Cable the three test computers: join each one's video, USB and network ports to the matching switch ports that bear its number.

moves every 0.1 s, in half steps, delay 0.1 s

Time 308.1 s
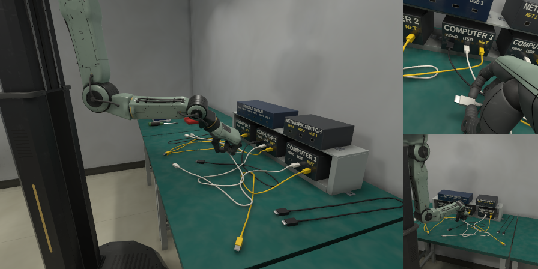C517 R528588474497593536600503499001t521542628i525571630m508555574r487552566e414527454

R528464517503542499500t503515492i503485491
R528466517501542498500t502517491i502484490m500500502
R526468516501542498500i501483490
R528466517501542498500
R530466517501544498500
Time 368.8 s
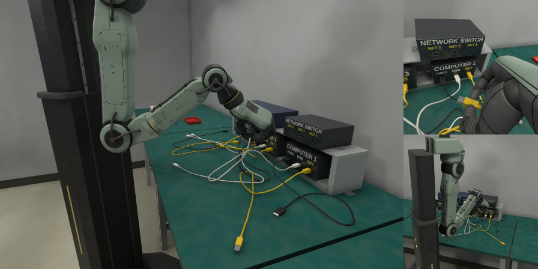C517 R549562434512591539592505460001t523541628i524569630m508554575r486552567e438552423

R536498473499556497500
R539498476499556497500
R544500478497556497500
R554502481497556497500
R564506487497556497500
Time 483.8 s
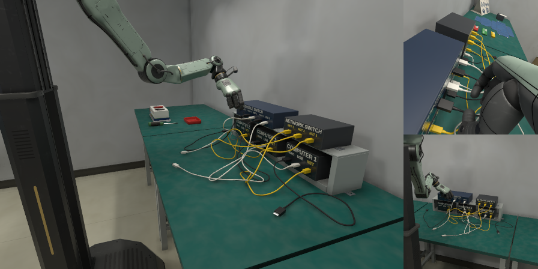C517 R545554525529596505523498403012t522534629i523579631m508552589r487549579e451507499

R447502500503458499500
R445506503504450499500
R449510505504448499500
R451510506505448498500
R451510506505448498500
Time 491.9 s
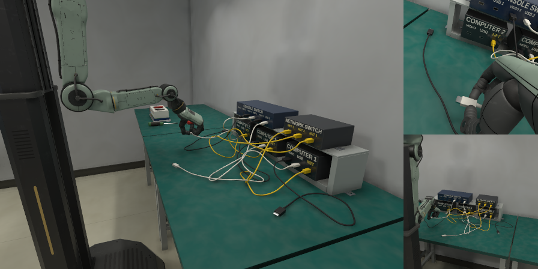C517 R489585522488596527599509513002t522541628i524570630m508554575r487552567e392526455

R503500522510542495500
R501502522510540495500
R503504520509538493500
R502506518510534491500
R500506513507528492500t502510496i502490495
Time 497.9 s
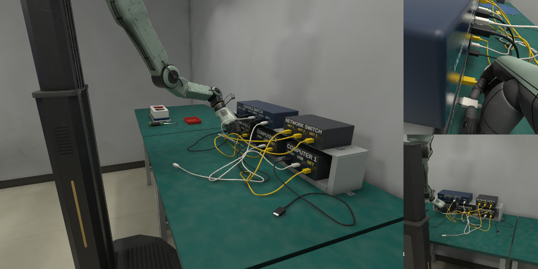C517 R550592542541591507515501401002t521541629i524570631m508554575r486552567e463513508

Rt503513494i503487493
Rt503515493i503485492
Rt504516492i503484491
hold
hold
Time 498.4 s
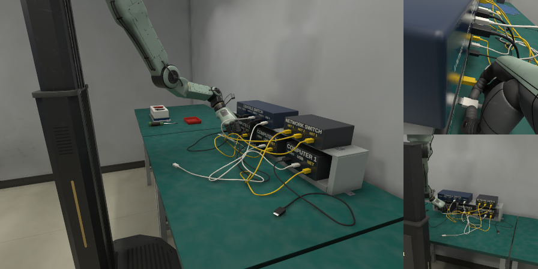C517 R550592542541591507515501401001t520541628i525570631m508554575r486552567e463513508

hold
hold
hold
hold
hold
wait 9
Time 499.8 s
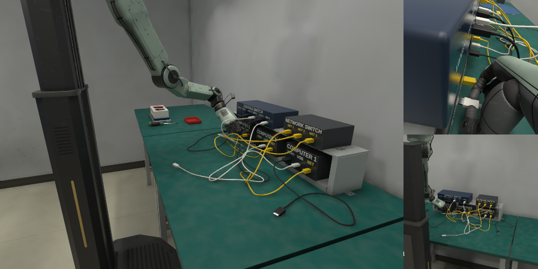C517 R550592542541591507515501401001t521541628i525570631m508554575r486552567e464513508

hold
R502500501
hold
Rt503512495i502488494
Rt503514494i502487493
Rt503515493i502485492
Rt503516492i502484491
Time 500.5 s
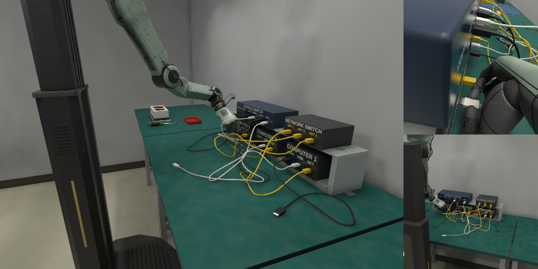C517 R550592542541591507515501401001t521541628i525570631m508554575r486552567e464513508

Rt503514494i502487493
Rt503510496i501490495
hold
Rt503508497i501492497
Ri501492496
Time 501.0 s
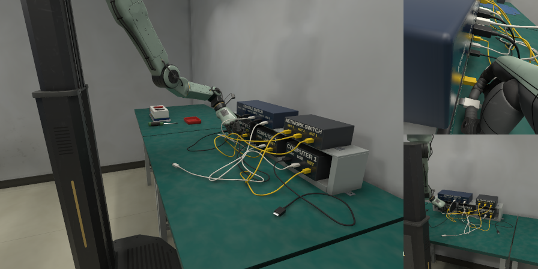C517 R550592543541591507515501401002t521541629i525570631m508554575r486552567e464513508

hold
hold
hold
hold
hold
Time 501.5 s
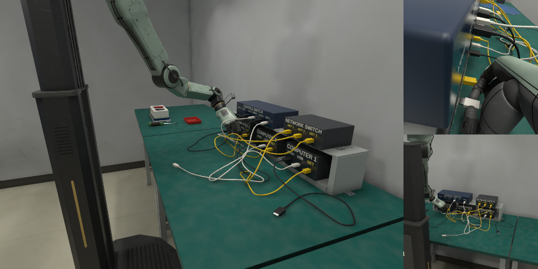C517 R550592542541591507515501401002t521541629i524570631m508554575r486552567e464513508

hold
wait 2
Rt502510496i502490495
R500500500500502500500t503513494i503487493m500500501
R500498500502504501500t503514494
R502498501502504501500
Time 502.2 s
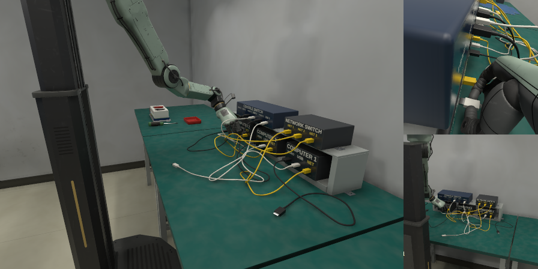C517 R550592543541591507514501401002t521541629i525570631m508554576r486552567e464513508

R504500501501504503500
R504500501501504503500
R504498501502504501500t503516492i501484491
R506498502t504519490i502482489
Rt505521488i502480487
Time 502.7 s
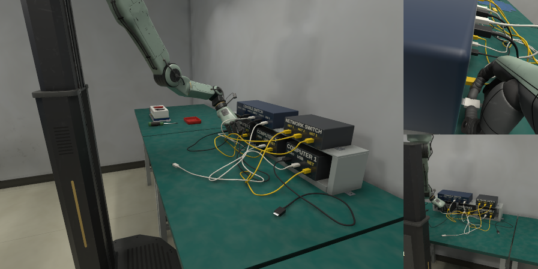C517 R550592543541591507510503401001t520541629i528569631m508554576r486552567e465512509

Rt505524486i502478485
Rt506526485i505476484
Rt506527484i505475483
Ri505475483
hold
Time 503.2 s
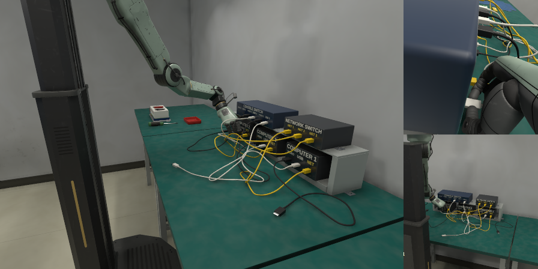C517 R551592543541591507510503401001t519542628i525569631m508554576r486552567e466511510

hold
hold
R506498502
R508498501
R511498504502500501500
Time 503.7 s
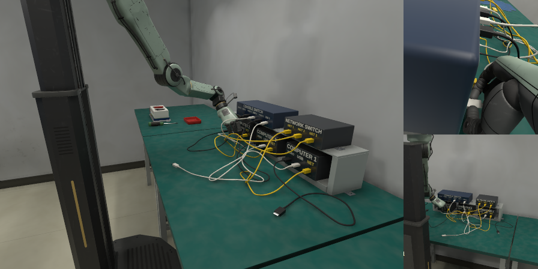C517 R551592543540591507510503401000t518542628i525569631m508554576r486552567e466511510

R513498505
R515498506
R518498509503500499500
R520496509
R522496510
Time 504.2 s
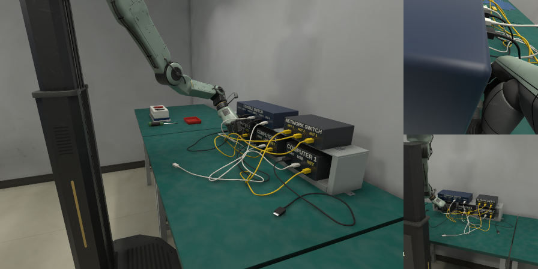C517 R552592543540591507509504401000t517543628i525569631m508554576r486552567e467510510

R526498512
R527498514
R527498514
R527496512
hold
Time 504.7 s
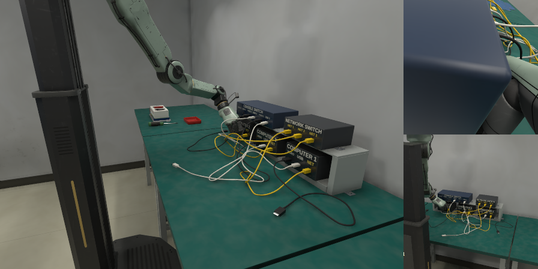C517 R553592543540591507509504400000t515544627i525569631m508554576r486552567e469509512

hold
R527498514
R528498517
R529496515
R531496515
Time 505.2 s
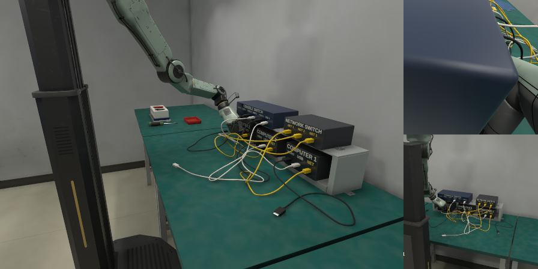C517 R554592543541591507509503400000t514544626i525570631m508554576r486552567e470508512

R532496516
R532496518
hold
R530498517504496499500
hold
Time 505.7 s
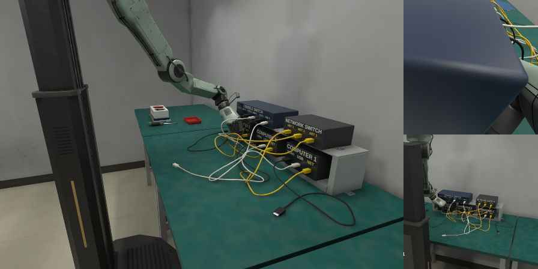C517 R554592543541591507509503400000t513545626i524570631m508554576r486552568e470508513

hold
R521498512502496501500
R512498509
R506498507500496500500
R501500503
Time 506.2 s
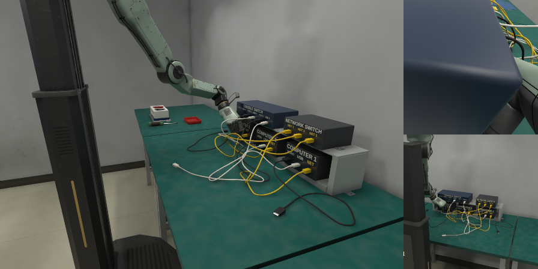C517 R554592543541591507509504401000t513544626i525569631m508554576r486552567e469509512

R497500501500494500500
R497500501
hold
hold
R497500501500498494500t510521489i504477486m500500499
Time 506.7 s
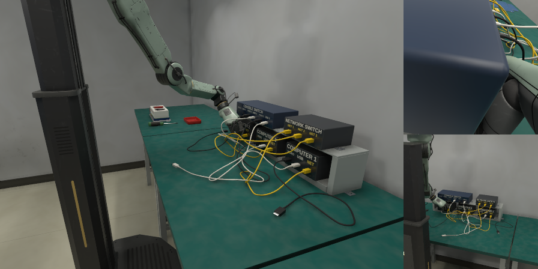C517 R553592543541591508512503401000t515544627i525569631m508554576r486552567e467510511

R497500501500496487500t509517492i503480489
R498500499502496484500t509514494i503483491
R497500501502496484500t508513494i502485491
R497500501t508513495i503486492
Rt508511496i503488494
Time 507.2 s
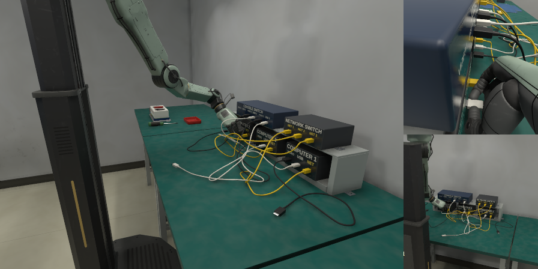C517 R553592543550586509515502401000t516543628i524570632m508554575r486552567e464513508

R500500500501498498500i502487493
Ri502488493
Rt507511495
R499498502498500499500t506510496i502489494
R500498500492500499500t506508497i501491495
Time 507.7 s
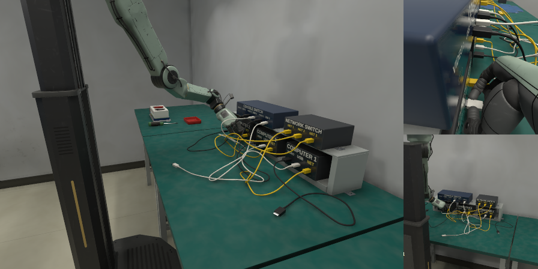C517 R553592543551585509516501401001t517542628i525570632m508554575r486552567e463513508

R500498500486500497500i501490495
R500500500484500496500i502491495
R500498500484500496500
R500498500490500498500t506508497
hold
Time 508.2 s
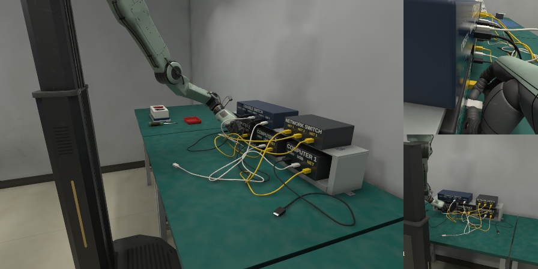C517 R553592543553585499516488402002t518541628i524570632m508554575r486552567e466509514

Ri501491495
hold
hold
Rt505507498i501493496m500500501r500500501
Rt505502499i501498497m500499506r500498505
Rt505497500i500504498m500499507r500497509
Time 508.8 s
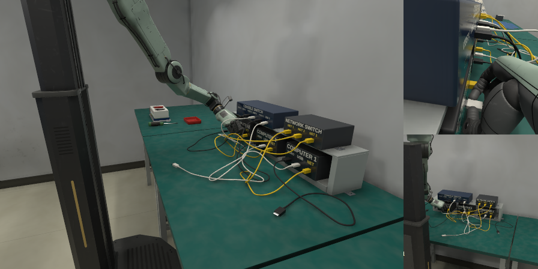C517 R553592543553585498516488402002t518541628i524570632m508554576r486551568e466509515

Rt503496500i499506498m500498510r500500508
Rt501496500i499505499m500499509r500499508
Rt501497501m500500503r500499507
Rm500501502r500499506
Rt501498501m500501502
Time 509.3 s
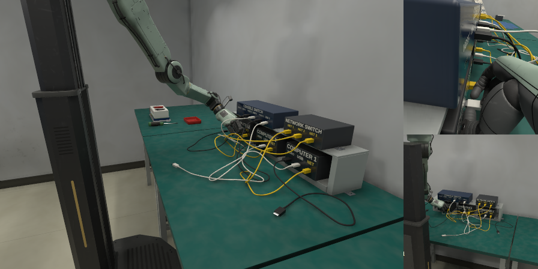C517 R553591543553585498516488402008t522537628i523576630m508552587r487548581e466509515

Rr500500501
hold
R498502499r500500499
R492502497499498504500r500500499
R485502494499494508500i500499500r500500498
R480502491500492511500t500501500
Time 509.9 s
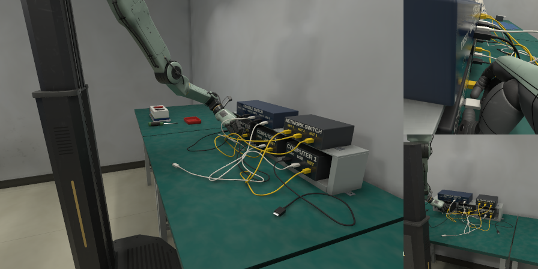C517 R552592543551586498517488402010t523535629i523577630m508553590r487548582e466509514

R476500489503492514500
R477500492507492515500r500500499
R483502494507494511500
R492502497505498504500
hold
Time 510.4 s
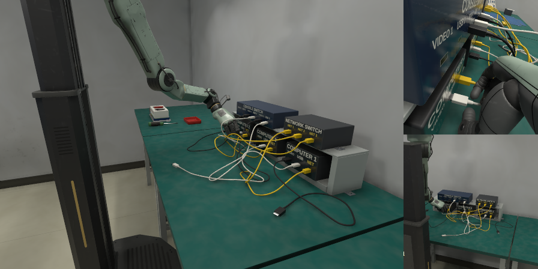C517 R546592541541591505525494403009t523536629i524576630m508553590r487548580e459516505

hold
Rt499501499i500499500
Rt500504500i501496501
R502500501t500504500
Ri500495500
Rt500502500i500494500
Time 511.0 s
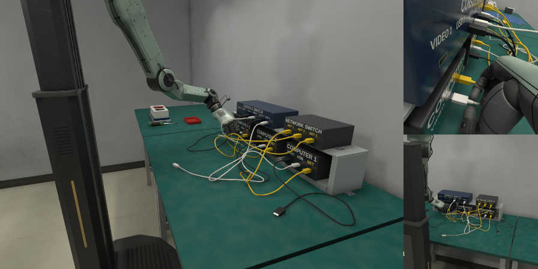C517 R546592541541591506525495403004t523540629i524572631m508553590r487548580e459516504

Rt500502500
Rt500503500i501495500
Rt500504500i501494500
Rt500504500i501494499
Rt500500499i501494498
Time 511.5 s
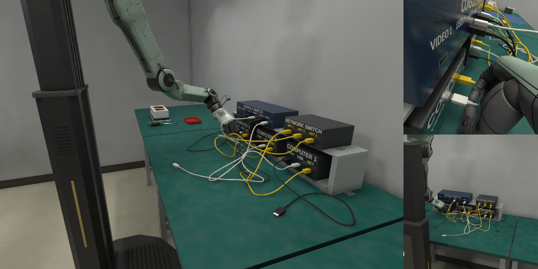C517 R546592541541591506525495403000t523542630i525566632m508553590r487548580e459516504

Ri501493498
Rt500507496i501494496m500500499
Rt502518491i503486490m500500496r500501497
Rt503527484i505479483r500500496
Rt503524486i505479485m500500496
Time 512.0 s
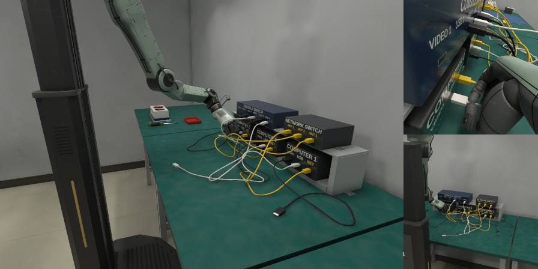C517 R546592541541591506525495403000t523547627i526560629m508553587r487549578e459516504

Rm500500496r500500497
Rt503520488i504482488m500500496r500500497
Rt504523486i505479485m500500496r500500497
Rt504524485i505478484m500500496r500501497
R502498501m500500496r500501497
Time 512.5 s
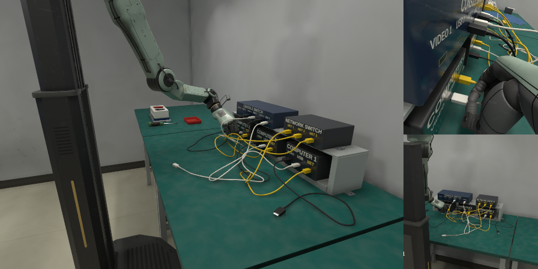C517 R546592541541591506525495403000t523548627i526560629m508553581r487548573e459516504

R504498501t504524484m500500497r500501497
R506500502m500501497r500501497
R509500503
R515498506r500501498
R519498507r500501498
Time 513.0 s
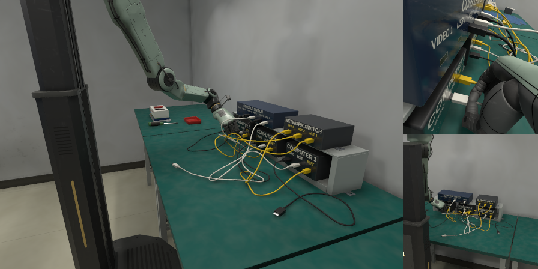C517 R547592541541591505524495403000t522549627i526560629m508554576r487550569e459516505

R520498509
R522498510
hold
hold
R507498505
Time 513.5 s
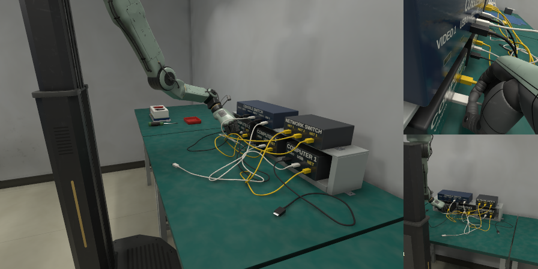C517 R547593541541591505524494403000t522549627i526560629m508554576r486551567e460515506

R496498501t503517490i503485490m500500502r500499503
R494500498t501503497i500500498m500499505r500498506
R496500499498500499500t500493501i498511502m500499511r500496509
R496500499498500499500t501492501i498512502m500499510r500497509
R497500497t501491502i498512502r500500509
